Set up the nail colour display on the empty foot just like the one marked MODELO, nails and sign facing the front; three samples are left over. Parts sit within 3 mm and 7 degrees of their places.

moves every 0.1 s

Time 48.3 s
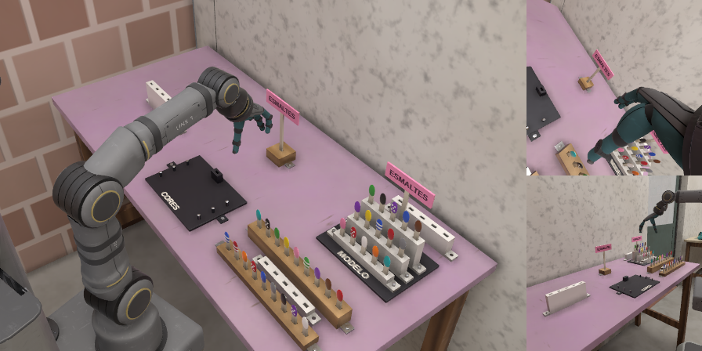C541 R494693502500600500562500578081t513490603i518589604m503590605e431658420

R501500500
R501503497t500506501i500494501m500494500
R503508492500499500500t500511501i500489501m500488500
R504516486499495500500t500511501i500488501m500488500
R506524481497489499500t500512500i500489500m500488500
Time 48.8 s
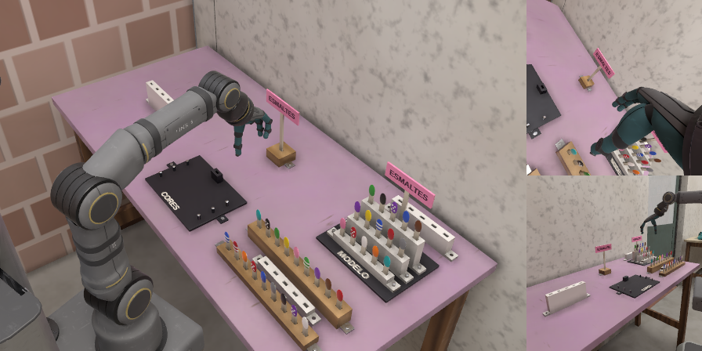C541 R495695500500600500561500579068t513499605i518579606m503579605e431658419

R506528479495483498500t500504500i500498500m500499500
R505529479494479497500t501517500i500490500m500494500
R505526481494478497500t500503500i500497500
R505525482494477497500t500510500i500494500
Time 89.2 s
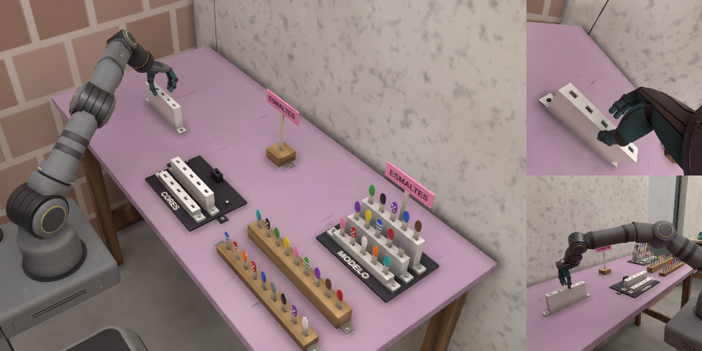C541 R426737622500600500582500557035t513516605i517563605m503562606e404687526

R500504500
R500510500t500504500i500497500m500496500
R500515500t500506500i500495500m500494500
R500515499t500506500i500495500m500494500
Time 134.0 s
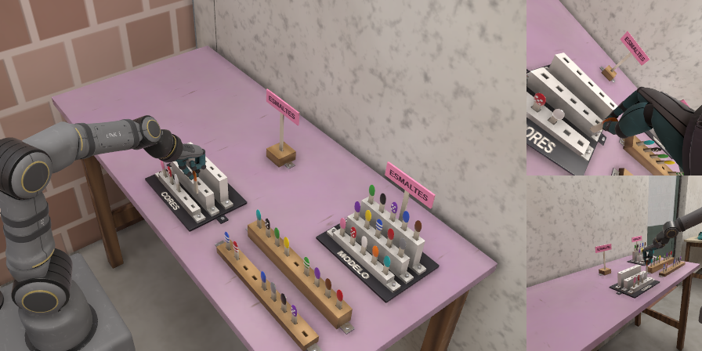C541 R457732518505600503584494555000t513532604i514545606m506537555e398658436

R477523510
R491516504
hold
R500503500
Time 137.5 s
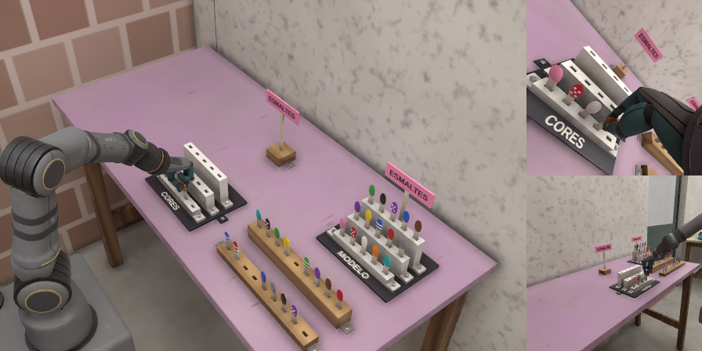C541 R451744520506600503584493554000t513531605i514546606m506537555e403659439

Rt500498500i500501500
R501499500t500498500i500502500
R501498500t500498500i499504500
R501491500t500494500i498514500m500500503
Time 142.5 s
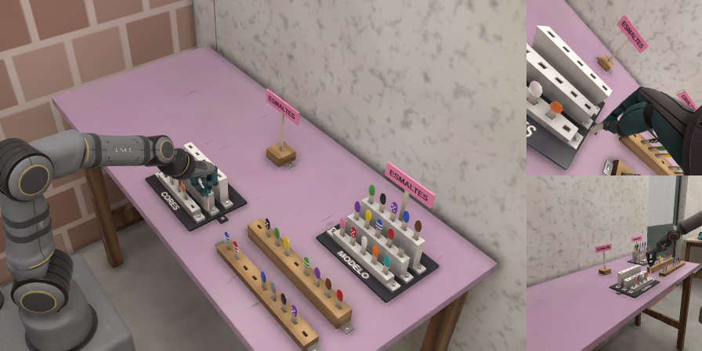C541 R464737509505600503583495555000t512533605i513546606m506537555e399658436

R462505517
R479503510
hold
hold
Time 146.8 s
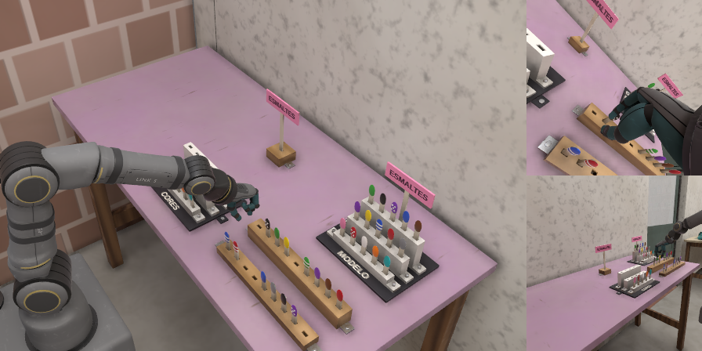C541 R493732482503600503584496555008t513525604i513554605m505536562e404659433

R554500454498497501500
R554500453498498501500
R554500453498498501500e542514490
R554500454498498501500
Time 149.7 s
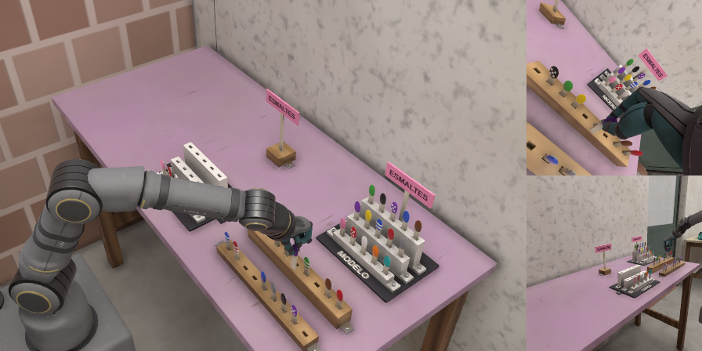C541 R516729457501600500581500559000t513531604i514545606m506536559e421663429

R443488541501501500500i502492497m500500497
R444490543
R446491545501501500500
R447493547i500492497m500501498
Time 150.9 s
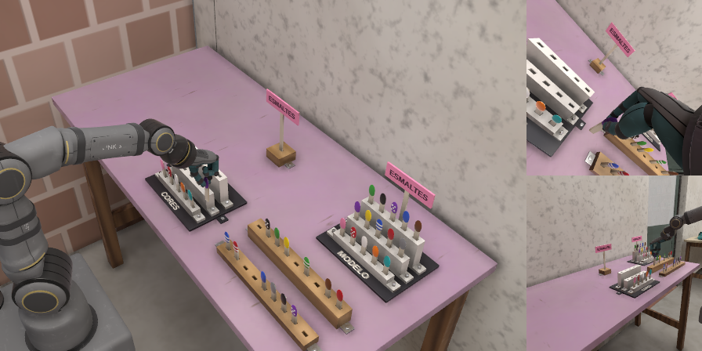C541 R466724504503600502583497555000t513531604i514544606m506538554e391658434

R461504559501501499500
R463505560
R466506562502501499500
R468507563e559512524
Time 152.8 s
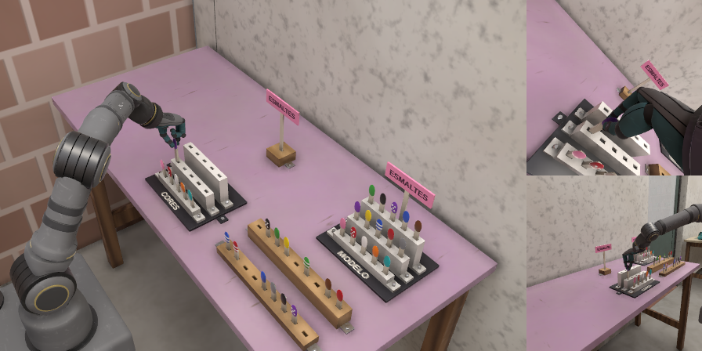C541 R444731548505600503584494554000t513531604i514544606m506538554e419668453

hold
hold
R501500499501501499500
R501500499503502498500
R500501499503503498500
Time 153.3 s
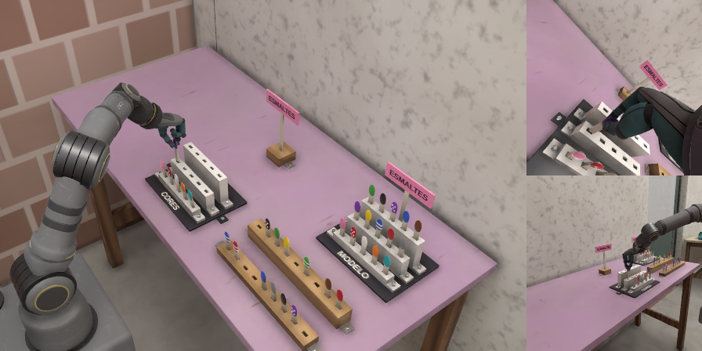C541 R444731548506600504585492552000t513531604i514544606m506538554e419667453

R500503499
R500505500
R501507499
R501508499
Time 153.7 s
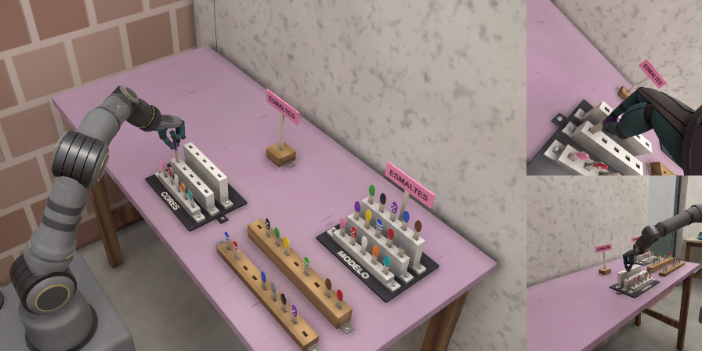C541 R444733548507600505586491551000t513531604i514544606m506538554e418667454

R501508499
R501507500t502507498
R501507500
R501506500
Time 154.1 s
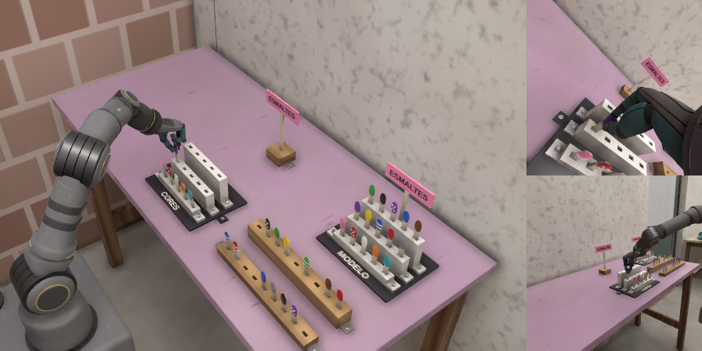C541 R444735548507600505586491551000t513531604i514544606m506538554e419668454

R500504499
hold
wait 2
Rt501506498i501494498
R501498499t501503499i501497499
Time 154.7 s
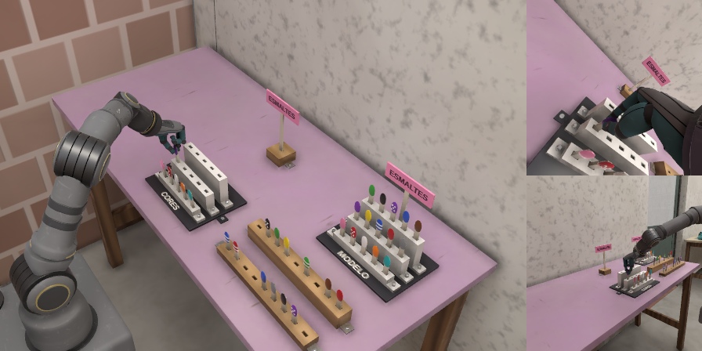C541 R444736548507600505586491551000t513531604i514545606m506538554e419668454

Rt500499500i500501500
Rt500499500
Rt500498500i499502500
R500498500t500498500i499502500
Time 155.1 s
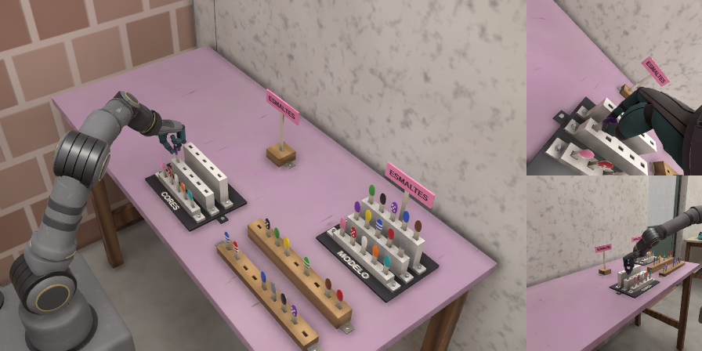C541 R444736548507600505586491551001t513529604i513546606m506538554e418668454

R500492500t500496500i499505500
R500484498t500495500i499507500m500499504
R500475492t500497500m500500504
R500469482t500499500m500500504
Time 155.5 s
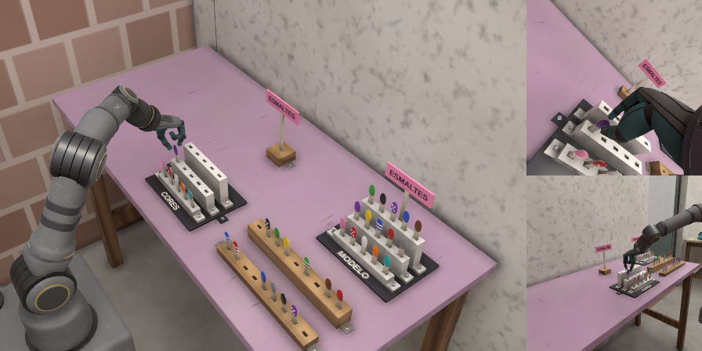C541 R444731547507600506585491551008t513525604i513553606m506537558e417667453

R500468465m500501503
R502471450
R505478438499500501500
R510484434498499501500m499500502
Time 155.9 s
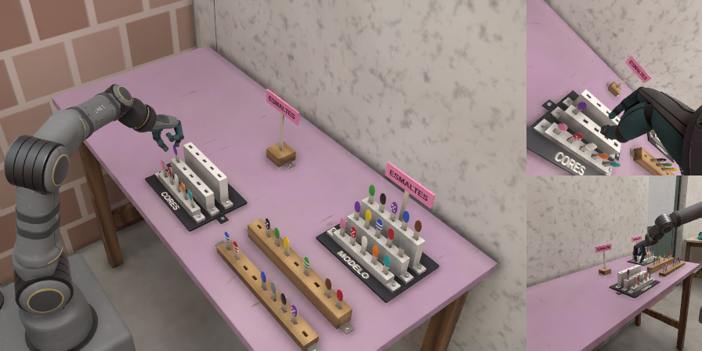C541 R444722531506600506585492551009t513525604i513554606m506538560e404660440

R516488433
R522489435499499501500
R528491436499499502500m500499501
R533494437499498502500
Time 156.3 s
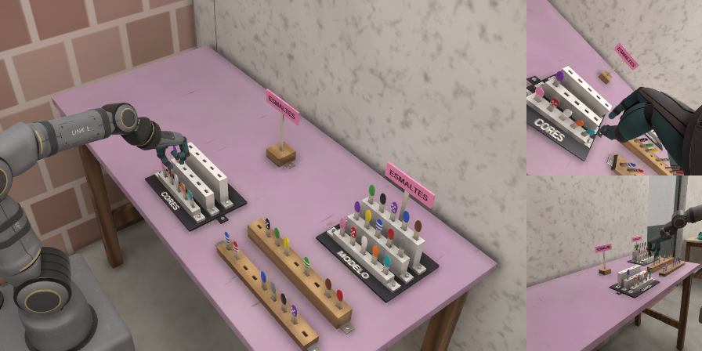C541 R451719510505600504585493553008t513525604i513554606m505537562e382659431

R538498440498498502500
R542502443498498502500
R546504447498498502500
R550507450498498502500
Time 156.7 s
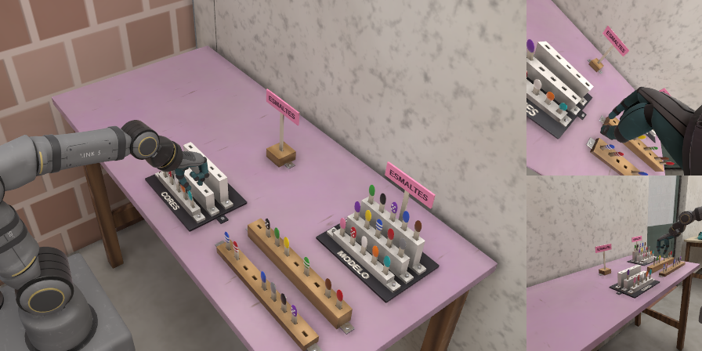C541 R464719492503600503583496555008t513525604i513554606m505537562e381659427

R554509454498498501500
R557511458498498501500
R560513464498498501500
R561515468
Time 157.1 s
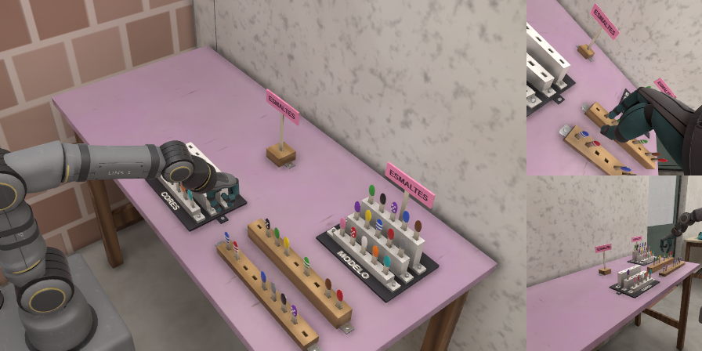C541 R482722479501600501582499557008t513525604i513554606m505537562e391658428

R563517473498498501500
R564519478
R565520484
R562521489
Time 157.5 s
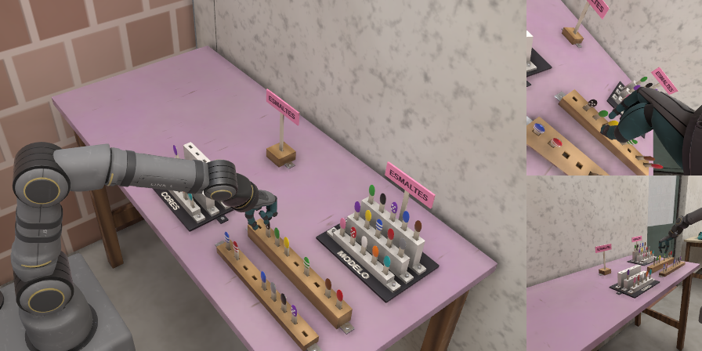C541 R500728472499600500581501558008t513525604i513554606m505537562e408659434

R550519494
R536515498
R520509500
hold
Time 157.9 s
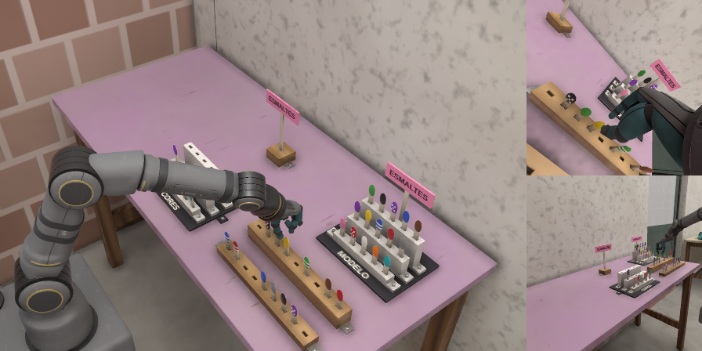C541 R514733470499600500581501558008t513525604i513554606m505537562e421664437

hold
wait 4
R500500501
hold
hold
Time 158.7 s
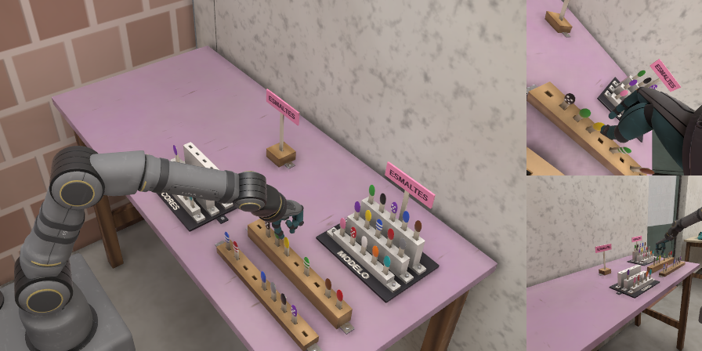C541 R514733471500600500581500558008t513525604i513554606m505537562e421664437

hold
R500503500
R500507500
R501514500500499500500
R501520500t500503500i501495500
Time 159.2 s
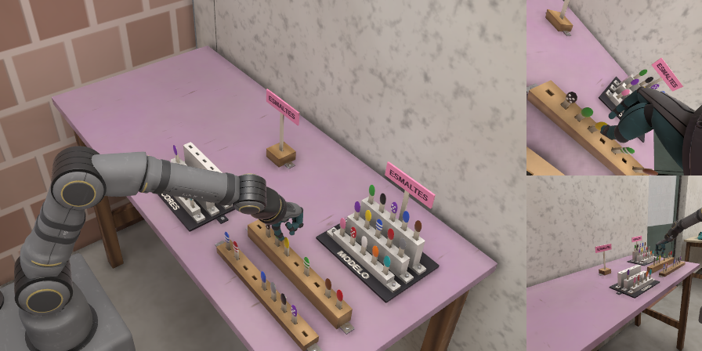C541 R514736471500600500581500559008t513525604i513554606m505537562e422664437

R501520500500498500500t500505500i501493500
R501516500i501493499
R501509500t500505500i501493499
Rt500504500i501494499
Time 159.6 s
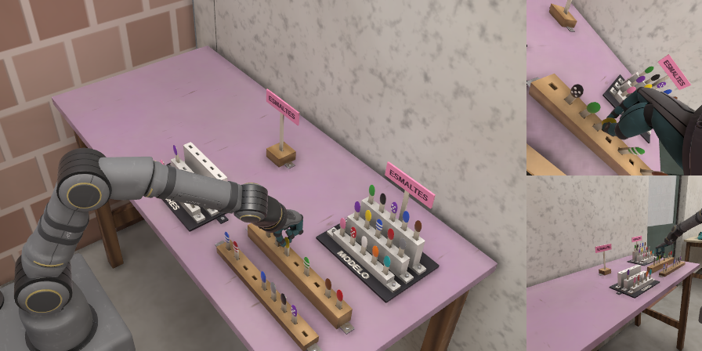C541 R515741471500600500580500560000t513530605i514546605m505537562e424665437

hold
R500499500t500503499i500497499
R500493500t500507497i500495497m500500497
R498484500
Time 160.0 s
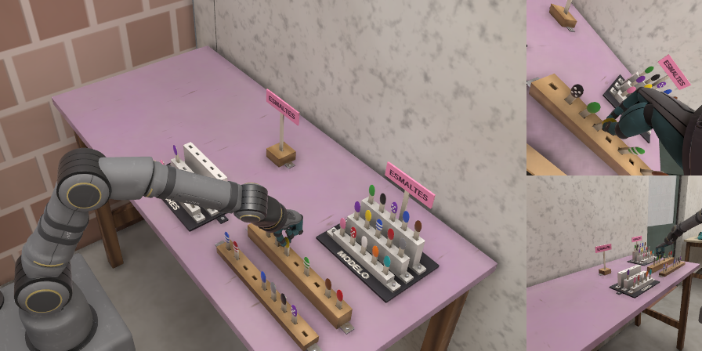C541 R515740471500600500580500560000t513531604i514545605m505537560e424665437

R489471503t500508498i501493498
R476462506t501507498m500500497
R460462513
R448468519i501492497m500500497
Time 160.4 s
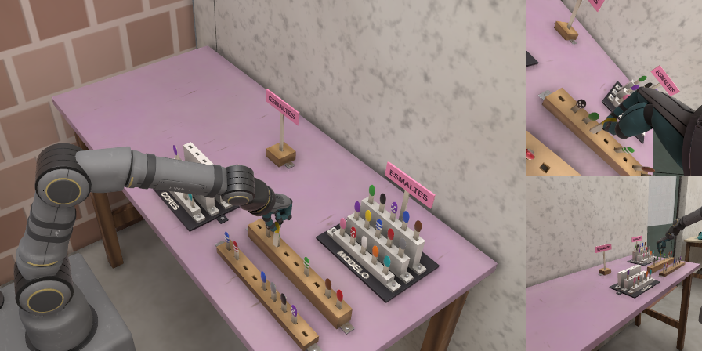C541 R506729473501600500580500560000t513531604i514545606m505537557e416662436

R441476527500501500500
R439481532
R439486537501502500500i501493498m500501498
R441489541501502499500
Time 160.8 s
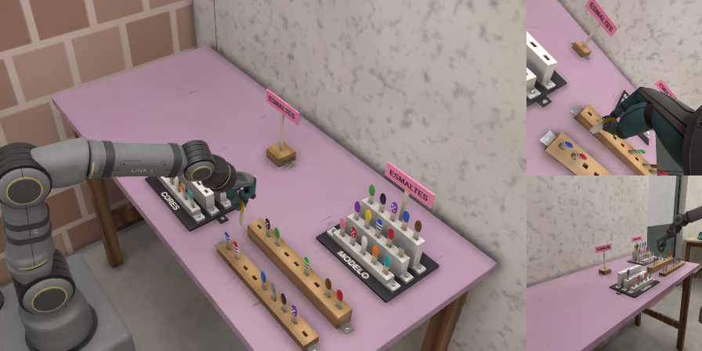C541 R487723484501600501581499558000t513531604i514545606m505537555e400658432

R444493545501502499500
R447495549501502499500
R450498552501502500500
R452499555501502499500
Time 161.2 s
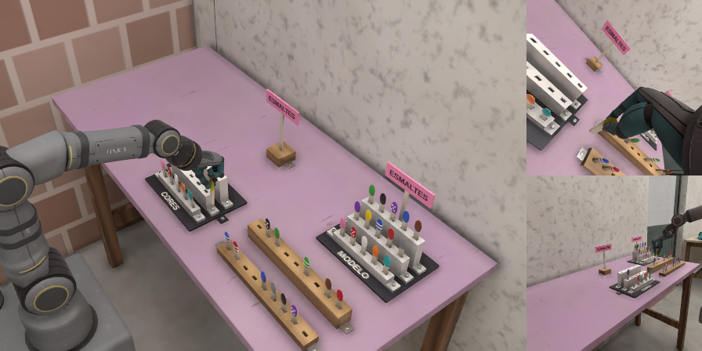C541 R472721497503600501582497557000t513531604i514545606m505538554e393658430

R456502557501502499500
R459504560502502499500
R464507562
R468510564502502500500
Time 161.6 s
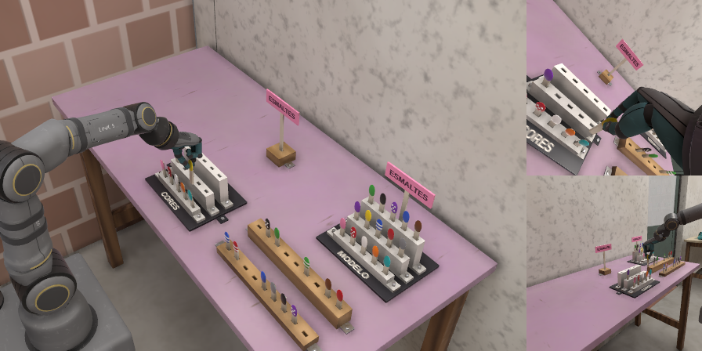C541 R458722516504600502583495555000t513531604i514545606m505538554e395658434

R474514564
R479517561
R486519549
R492518533
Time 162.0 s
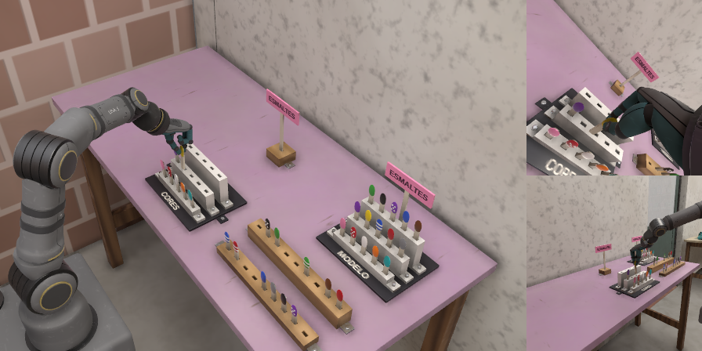C541 R450728538504600502584495554000t513531604i514545606m505538554e406661446

R497513517
hold
hold
hold
hold
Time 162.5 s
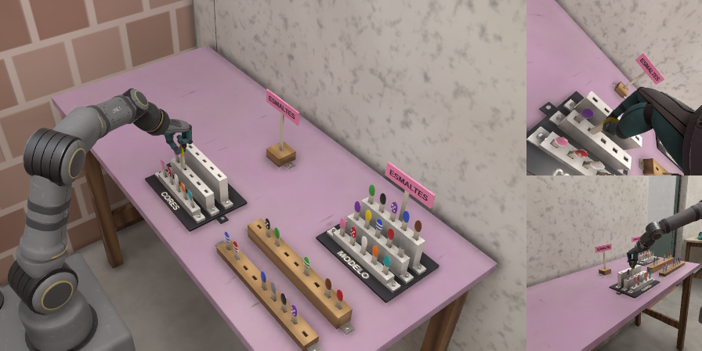C541 R449731541504600503584495554000t513531604i514545606m505538554e409663450

hold
hold
R502500499
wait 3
R501499499
hold
hold
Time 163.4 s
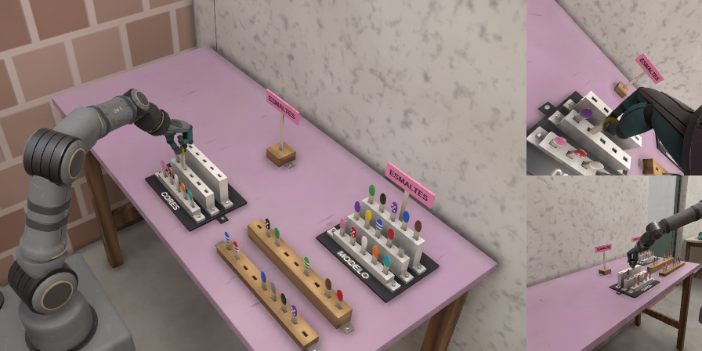C541 R449731541504600503584495554000t513531604i514545606m505538554e409663449

R500500499502501498500
R500500499504503496500
R500501500505503495500
R500502500504503497500t502507498
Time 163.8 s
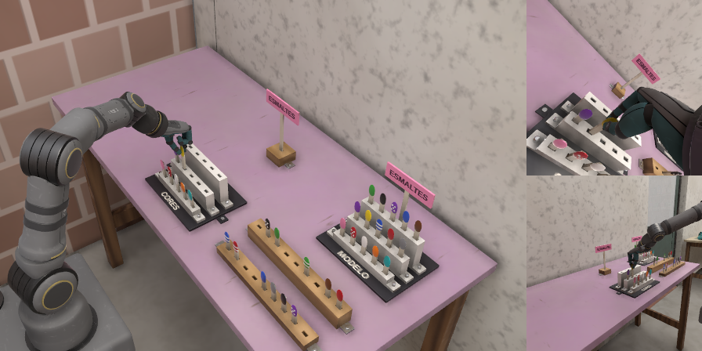C541 R449731541508599507585489551000t513531604i514545606m505538554e408662449

R500503500
R501505499
R501506499
R501507499
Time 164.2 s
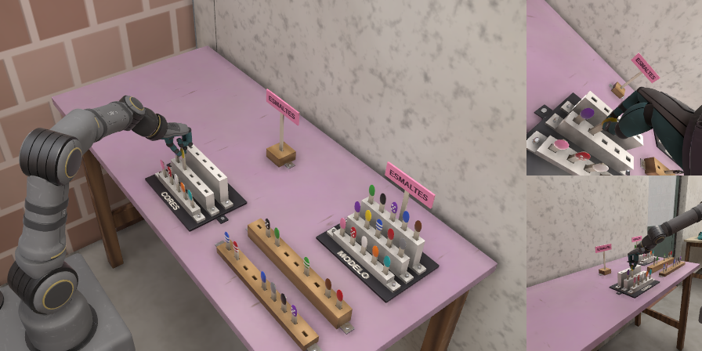C541 R449733541509599508586488550000t513531604i514545606m505538554e407662449

R500507500
R500507500
R501507500
R501506499
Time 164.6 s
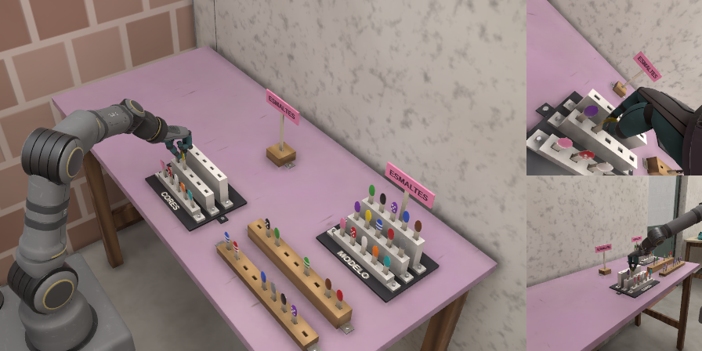C541 R449735541509599508586488550000t513531604i514545606m505538554e408663450

R501504499
hold
hold
hold
Rt501505499i501494498
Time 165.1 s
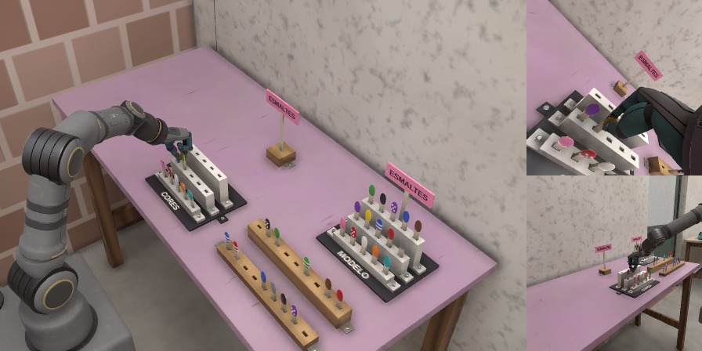C541 R449736541509599508586488550000t513531604i514545606m505538554e408663450

R501498499t500502499i500498499
Rt500499500i500501500
Rt500499500i500502500
Rt500498500i500502500
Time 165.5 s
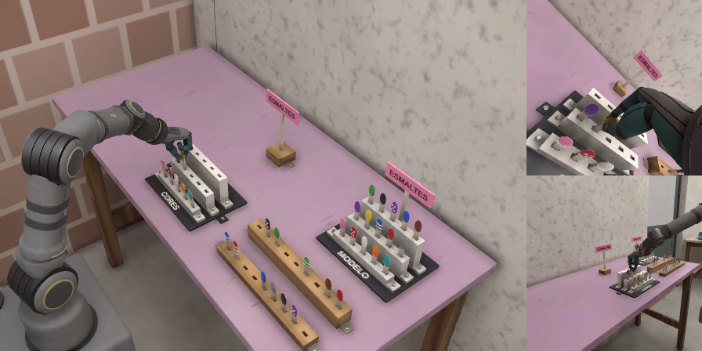C541 R449735541509599508586488550000t513529605i514546606m505538554e408663450

R501498500t500498500i499502500
R500491500t500495500i499507500m500500501
R501483498i499507500m500499504
R505477491t500498500m500500504
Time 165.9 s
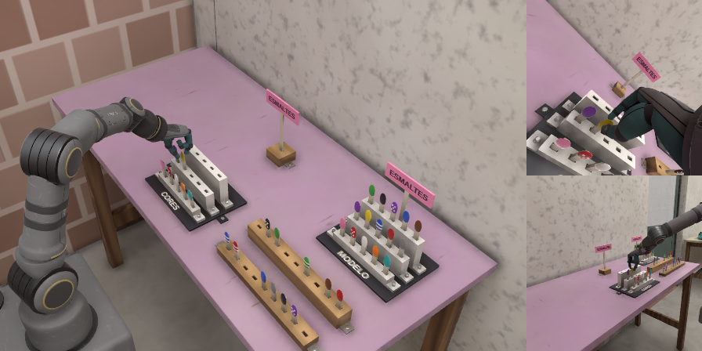C541 R449733540509599508586488550007t513525605i513552606m505537557e407662449

R510477481m500499505
R519487464499499501500m500500504
R526499450498498501500m500499503
R532510440497498502500m500500502
